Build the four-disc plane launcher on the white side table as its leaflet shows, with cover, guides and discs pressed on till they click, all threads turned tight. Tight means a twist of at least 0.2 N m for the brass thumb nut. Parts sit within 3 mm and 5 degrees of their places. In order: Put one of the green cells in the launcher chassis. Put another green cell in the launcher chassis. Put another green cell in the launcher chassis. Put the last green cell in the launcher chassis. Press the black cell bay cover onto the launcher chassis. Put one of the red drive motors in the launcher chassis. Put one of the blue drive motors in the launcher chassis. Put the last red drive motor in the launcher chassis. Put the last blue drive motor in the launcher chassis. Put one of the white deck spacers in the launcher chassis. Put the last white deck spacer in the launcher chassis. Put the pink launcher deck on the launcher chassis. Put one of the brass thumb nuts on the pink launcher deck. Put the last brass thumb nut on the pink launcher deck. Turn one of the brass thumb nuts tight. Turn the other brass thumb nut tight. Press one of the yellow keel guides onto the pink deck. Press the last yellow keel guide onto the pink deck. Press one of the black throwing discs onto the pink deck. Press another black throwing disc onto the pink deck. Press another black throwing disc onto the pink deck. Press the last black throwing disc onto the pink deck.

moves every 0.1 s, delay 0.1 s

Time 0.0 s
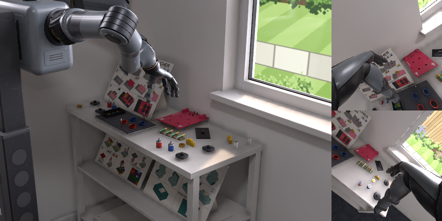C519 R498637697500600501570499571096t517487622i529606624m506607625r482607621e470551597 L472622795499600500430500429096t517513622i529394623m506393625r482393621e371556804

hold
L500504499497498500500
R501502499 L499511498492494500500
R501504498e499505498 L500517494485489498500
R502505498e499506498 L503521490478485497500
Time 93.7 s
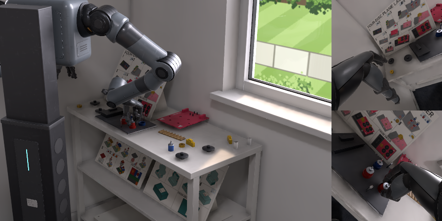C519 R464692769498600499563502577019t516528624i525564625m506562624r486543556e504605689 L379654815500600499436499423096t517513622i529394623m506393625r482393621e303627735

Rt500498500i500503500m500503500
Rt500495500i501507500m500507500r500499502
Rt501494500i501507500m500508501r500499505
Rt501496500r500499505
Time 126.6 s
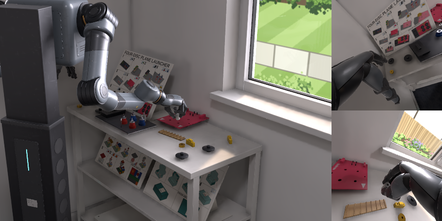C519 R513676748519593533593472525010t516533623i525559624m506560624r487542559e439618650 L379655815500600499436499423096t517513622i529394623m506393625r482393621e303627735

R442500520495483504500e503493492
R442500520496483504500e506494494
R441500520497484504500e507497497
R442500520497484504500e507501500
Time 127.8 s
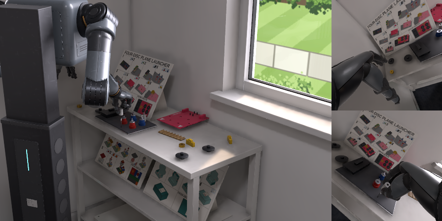C519 R452678769491597524565487575010t516533623i525559624m506560624r487542559e442619650 L379654815500600499436499423096t517513622i529394623m506393625r482393621e303627736

hold
hold
hold
R499506500499500500500
R499511499498500500500
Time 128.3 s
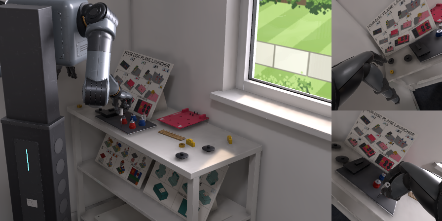C519 R452678769491596525565487575010t516533623i525559624m506560624r487542559e442619650 L379654815500600499436499423096t517513622i529394623m506393625r482393621e303627736

R499511500
R500508500
R500506500
R500505499
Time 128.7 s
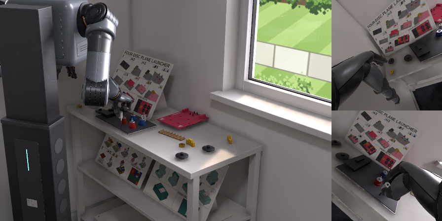C519 R452682769491597523565488575010t516533623i525559624m506560624r487542559e442620652 L379654815500600499436499423096t517513622i529394623m506393625r482393621e303627736

R500503500
hold
hold
hold
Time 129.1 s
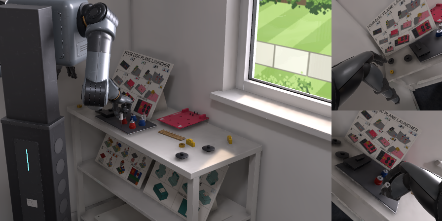C519 R452684769491597523565488575010t516533623i525559624m506560624r487542559e442620652 L379654815500600499436499423096t517513622i529394623m506393625r482393621e303627736

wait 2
R500500499
Re503499499
R500500499
hold
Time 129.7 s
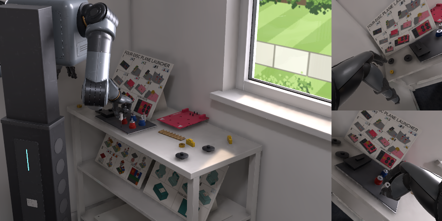C519 R452684769491597523565488575010t516533623i525559624m506560624r487542559e442620652 L379654815500600499436499423096t517513622i529394623m506393625r482393621e303627736

Rt502506499i500497500m500497499r500500499
R500502500
R500510500499500500500
R500518500498500500500
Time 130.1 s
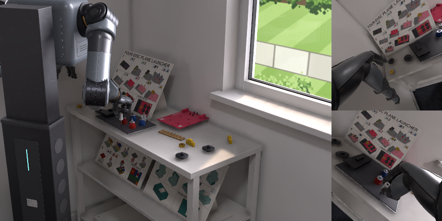C519 R452684769491597523565488575010t517533623i525559625m506560624r487542558e442620652 L379654815500600499436499423096t517513622i529394623m506393625r482393621e303627735

R500520500
R500517500
R500512500
R500507499
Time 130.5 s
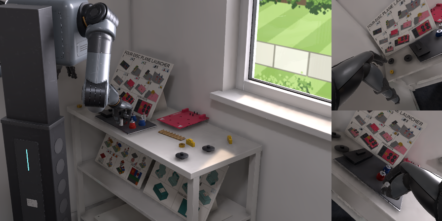C519 R452691769491597521565490576010t517534623i525560625m506560624r487542558e441622654 L379654815500600499436499423096t517513622i529394623m506393625r482393621e303627735

R500503499
hold
hold
Rt500503499i500498499m500499499
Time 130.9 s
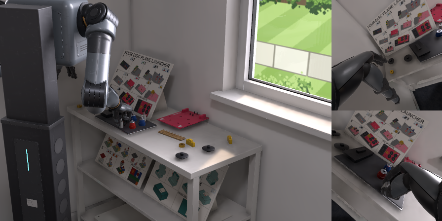C519 R452694769491597521565489576010t518534623i525560625m506560624r487542558e441622655 L379654815500600499436499423096t517513622i529394623m506393625r482393621e303627735

Rt499500500i500499500m500499500
Rt500499500i500501500m500501500
Rt500498500i500502500m500502500
R500500500t500497500i500502500m500502500
Rt500497500i500503500m500503500
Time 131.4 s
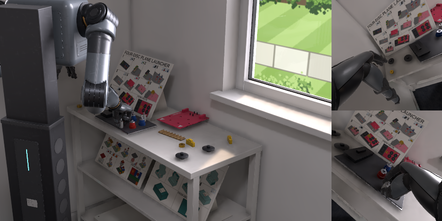C519 R452694769491597521565490576012t517532624i525561626m506561625r487542558e441622654 L379654815500600499436499423096t517513622i529394623m506393625r482393621e303627735

Rt500494500i501509499m500507500r500499503
Ri501507499m500505500r500499505
Ri500504499r500498506
Rr500499506
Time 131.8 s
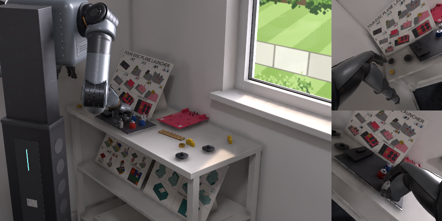C519 R452694769491597521565490576022t517528624i525566625m506566624r487541559e441622655 L379654815500600499436499423096t517513622i529394623m506393625r482393621e303627735

R499495500r500500504
R499487500
R503476501500498499500e511496494
R508465503500495498500e522495493
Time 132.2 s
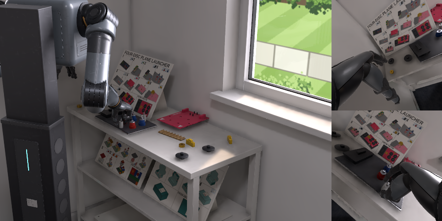C519 R451691769491597521565490576026t517526623i525569625m506568625r487540566e441621654 L379654815500600499436499423096t517513622i529394623m506393625r482393621e303627735

R519467506500488496500t500498500i500501500m500502500e539495496
R533478511501479492500e564491502
R543489515501472489500
R547495517500469488500i500501500
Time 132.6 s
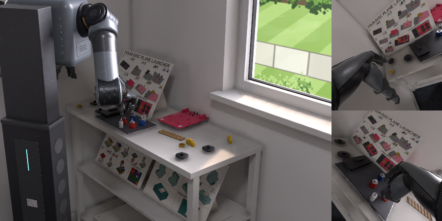C519 R459679771494598521549485586028t517524624i526569625m506569625r487540566e458619652 L379654815500600499436499423096t517513622i529394623m506393625r482393621e303627735

R547498517499469488500
R546499517499470489500 L499500500
R547500517498470489500
R548500518497469489500
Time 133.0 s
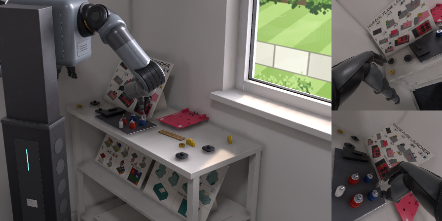C519 R479677779502598520503480598029t517524623i526570625m506570625r487540566e493605662 L379654815500600500436499423096t517513622i529394623m506393625r482393621e303627735

R546500517497473490500
R539499513497480492500 L501500501
R530500510497485494500
R527499510498486495500
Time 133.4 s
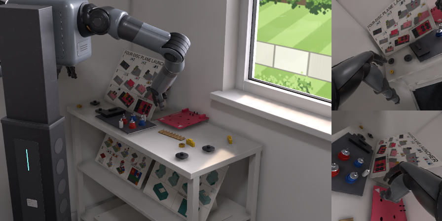C519 R497677786510598519462486592029t517524623i526570625m506570625r487540566e513584682 L379654815499600500436499423096t517513622i529394623m506393625r482393621e303627735

R529499513498486495500
R531499517498487495500e508477543
R532500520497488496500e503487538
R530501522497489496500 L500500500
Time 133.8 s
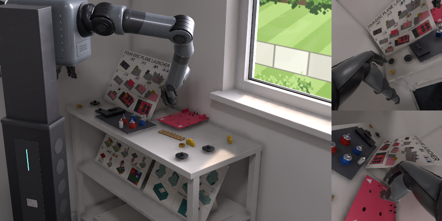C519 R510677792514597519443492582029t517524623i526570625m506570625r487540566e518572699 L379654815500600500436499423096t517513622i529394623m506393625r482393621e303627736

R531501529498491497500
R530502534498494498500
R523506529499496499500 L499500500
R513510518
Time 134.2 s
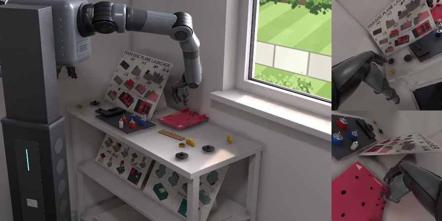C519 R523678804516597518432497574029t517524623i526570625m506570625r487540566e517573716 L379654815500600500436499423096t517513622i529394623m506393625r482393621e303627736

R506507507500500499500
R502502501
R501499498 L500500499
hold
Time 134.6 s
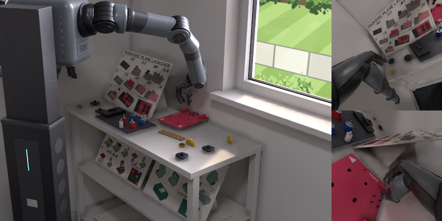C519 R526680809516597518431498573029t517524623i526570625m506570625r487540566e515577721 L379654815500600499436499423096t517513622i529394623m506393625r482393621e303627735

R500502502
R498508509
R497513515
R495517519
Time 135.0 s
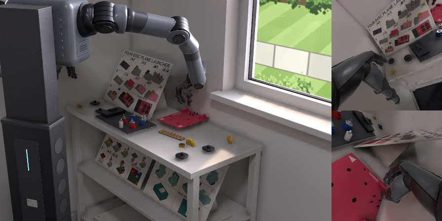C519 R526682810516597518431498573029t517524623i526570625m506570625r487540566e515578723 L379654815500600499436499423096t517513622i529394623m506393625r482393621e303627735

R496518518
R498518512
R500517506
R502513502
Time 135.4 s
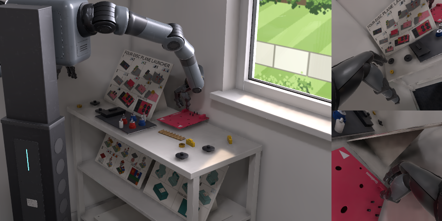C519 R525689817516597518431498573029t517524623i526570625m506570625r487540566e509587730 L379655815500600499436499423096t517513622i529394623m506393625r482393621e303627735

R501508501
R501504500
hold
hold
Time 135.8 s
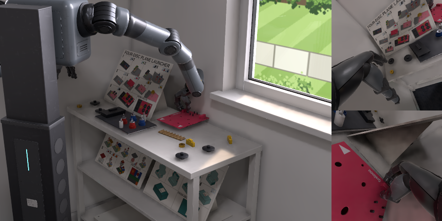C519 R525693818516597518431498573029t517524623i526570625m506570625r487540566e506592732 L379654815500600499436499423096t517513622i529394623m506393625r482393621e303627735

Rt500503500i500497500m500497500
Rt500505500i500496500m500495500
Ri500495500m500495500
Rt500504500i500501500m500495500
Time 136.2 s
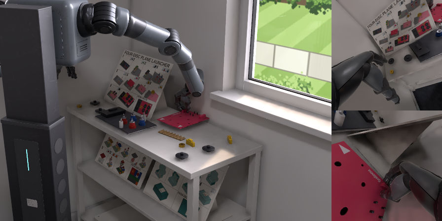C519 R525693818516597518431498573023t517527623i525568625m506566625r487540566e506592732 L379654815500600499436499423096t517513622i529394623m506393625r482393621e303627735

Rt500503500m500495500
Rt500504500m500495500
Rm500495500
Rt500504500m500495500
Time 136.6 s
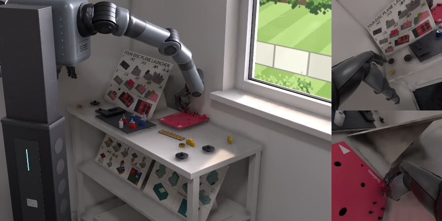C519 R525693818516597518431498573017t517531624i526569625m506560625r487540566e506591732 L379654815500600499436499423096t517513622i529394623m506393625r482393621e303627735

R499500501t500504500m500495500
Rt500501500i500499500m500499500
Rt501514495i499493498m500494496r500500499
Rt503526489i499486496m500488493r500500497
Rt504533484i499484495m500484491
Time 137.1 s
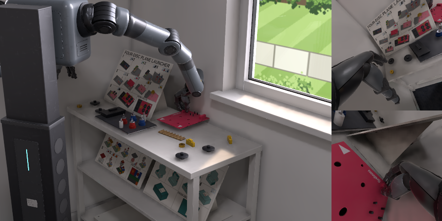C519 R525693818516597518431498573013t517533624i525568624m506558625r487540566e506591732 L379654815500600499436499423096t517513622i529394623m506393625r482393621e303627735

Rt504531486r500500497
Rt504530486i499483495r500500497
Rm500483491
Rr500500497
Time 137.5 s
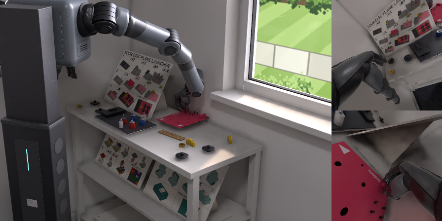C519 R525693818516597518431498573011t517535623i525568624m506558624r487540563e506592732 L379654815500600499436499423096t517513622i529394623m506393625r482393621e303627735

hold
R500500499t505530486i499483494r500501497
R501499499
hold
Rr500501498
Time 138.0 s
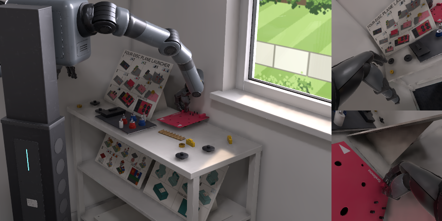C519 R525693818516597518431498573011t517535623i525568625m506558624r487541558e506592732 L379654815500600499436499423096t517513622i529394623m506393625r482393621e303627735

hold
hold
hold
R500499500
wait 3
Rt502516494i499491497m500491496
Rt501500500i500501500m500499500
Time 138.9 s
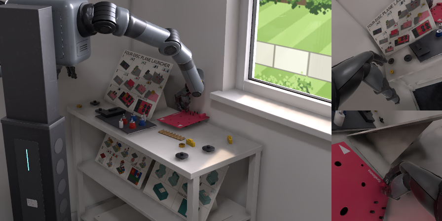C519 R525693818516597518431498573011t517535623i525568625m506558624r486542556e507591732 L379654815500600499436499423096t517513622i529394623m506393625r482393621e303627735

Rt500499500m500501500
Rt500499500i500502500m500502500
Rt500499499i500503500m500502499
R499499501t500498499i500504500m500502499
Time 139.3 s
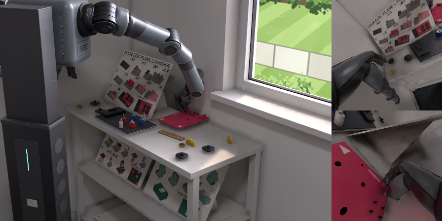C519 R525693818516597518431498573014t517533623i525568625m506559625r486542556e507591732 L379654815500600499436499423096t517513622i529394623m506393625r482393621e303627735

Rt500493500i500504500m500508500r500499504
R499500500i500501500r500499505
Ri500499500r500500506
Ri500497500r500499506
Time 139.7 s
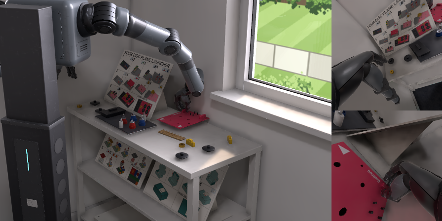C519 R525693818516597518431498573025t517528623i526573625m506566624r487541559e507591732 L379654815500600499436499423096t517513622i529394623m506393625r482393621e303627735

R500500500499500501500i500496500r500499505
R500499500498500502500
Rt500504501i500496500m500495500r500500502
Ri500495500
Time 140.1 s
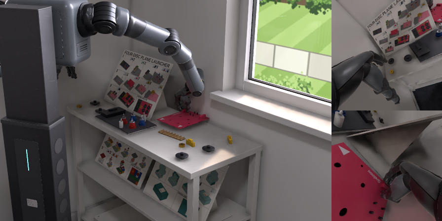C519 R525693818515597517431498573026t517526623i526569625m506568625r487540566e506591733 L379654815500600499436499423096t517513622i529394623m506393625r482393621e303627735

R501500499t500504500m500495500
Rt500505500i500495500m500495500
Rt500505500i500495500m500495500
Ri500495500m500495500
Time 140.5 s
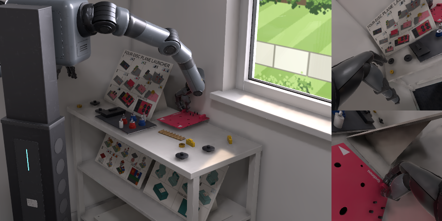C519 R525693818515598516431498573016t517530624i525564625m506562625r487540567e506591733 L379654815500600499436499423096t517513622i529394623m506393625r482393621e303627735

Rt500505500i500495500m500494500
Rt500501500i500495500m500500499
R500500500i499495500m500500499
Rt501514496i500495498m500493497r500500499
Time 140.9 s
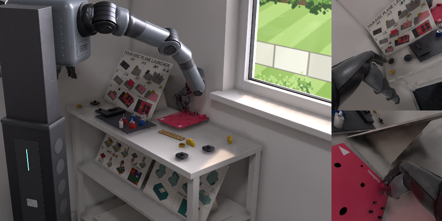C519 R525693818515598516431498573009t517533624i525559625m506558626r487540567e506591733 L379654815500600499436499423096t517513622i529394623m506393625r482393621e303627735

Rt503527489i499489495m500486494r500500497
Rt505537482i499484492m500482491
Rt505535483r500500497
Rr500500497
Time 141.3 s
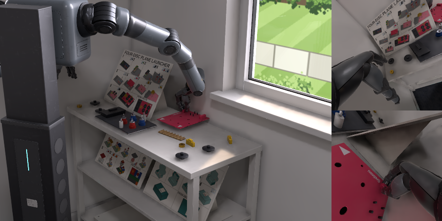C519 R525693818515598516431498573006t517535624i524558624m506557625r487541564e506591733 L379654815500600499436499423096t517513622i529394623m506393625r482393621e303627735

Ri499483493
Rr500500497
R499500501
R499499500r500500497
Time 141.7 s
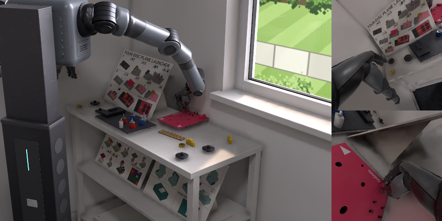C519 R525693818515598516431498573006t517536623i524558625m506557625r487541561e506592733 L379654815500600499436499423096t517513622i529394623m506393625r482393621e303627735

R499496500
R499493499
R499491497r500501498
R499488494
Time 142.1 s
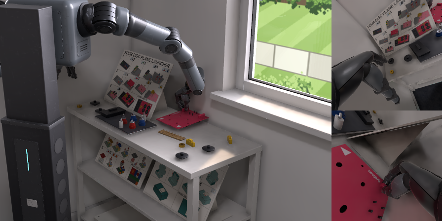C519 R525691818515598516431498573006t517536623i524558625m506557624r487541558e507590733 L379655815500600499436499423096t517513622i529394623m506393625r482393621e303627735

R500484491
R501483487r500502499
R502483484
R502484484
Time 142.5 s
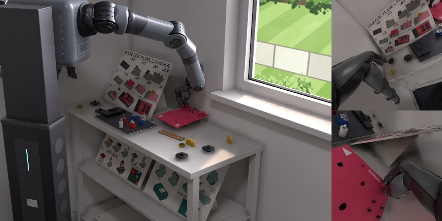C519 R525685813515597516431498573006t517535624i524558625m506557624r486542556e512583727 L379654815500600499436499423096t517513622i529394623m506393625r482393621e303627735

R501486484
R501490487
hold
R499499499
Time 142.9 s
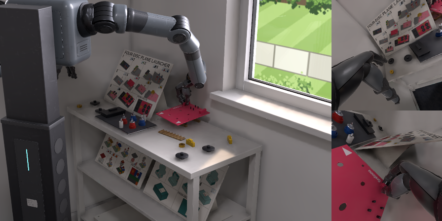C519 R526680807515597517431498573006t517535624i524558625m506557624r486543556e515576721 L379654815500600499436499423096t517513622i529394623m506393625r482393621e303627735

R498500501499500501500
hold
hold
R500495499
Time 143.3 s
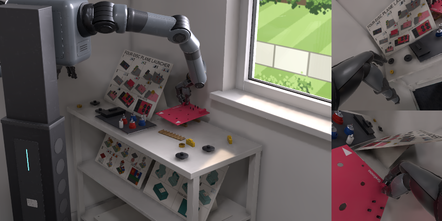C519 R526680808514598516431498573006t517535624i524558625m506557624r486543556e516576721 L379654815500600499436499423096t517513622i529394623m506393625r482393621e303627735

R500488499
R498478498
R491472495
R474476488499497500500
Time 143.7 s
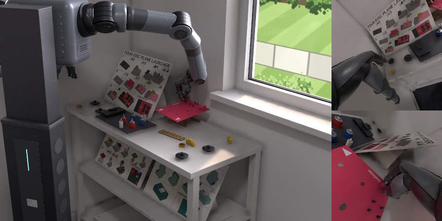C519 R525675807514598516431498573006t517535624i524558625m506557624r486543556e517572719 L379655815500600499436499423096t517513622i529394623m506393625r482393621e303627735

R456486481499494500500
R446494481498488500500
R443497485497482500500
R442500490496476500500
